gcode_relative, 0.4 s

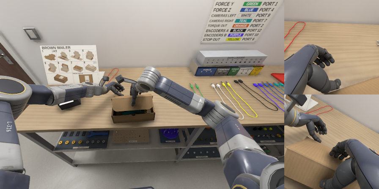R 544 8 1032, -4 26 -97, 100 1 -4, 67, tips 15 3 124, 21 84 125, 4 86 125, -12 86 121, -28 82 110. L 689 79 948, 0 -71 -71, -100 0 0, 44, tips 15 -18 124, 21 -76 125, 4 -77 125, -13 -78 121, -27 -79 109. Base. Head -5 44. Camera 116 -7 1473, 71 -6 -70, -9 -100 0

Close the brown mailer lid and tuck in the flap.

T1 G91 G1 X4.8 Y0.3 Z-17.3 A0.2 B-2.7 C0.1 S57.2
T1 M100 (thumb) 0.1 1.0 -0.8
T1 M100 (index) 0.0 4.9 -0.1
T1 M100 (middle) 0.0 2.8 0.0
T1 M100 (ring) -0.2 2.6 1.2
T1 M100 (little) 0.0 7.7 -0.8
T2 G91 G1 X0.0 Y0.0 Z0.0 A0.0 B0.0 C0.0 S45.9
T2 M100 (thumb) -0.2 1.0 0.2
